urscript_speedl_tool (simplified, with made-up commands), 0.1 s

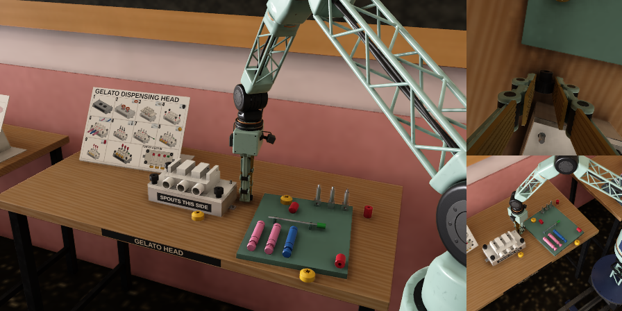R 60 733 1374, -1 100 0, -21 0 -98, 28. Base. Camera 765, 1 40 92, 100 -2 0

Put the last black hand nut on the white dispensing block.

speedl(in_tool([0.000, 0.000, -0.029, 0.00, 0.00, 0.00]), a=5)
rq_move(223)
set_base([0.000, 0.000, 0.00])
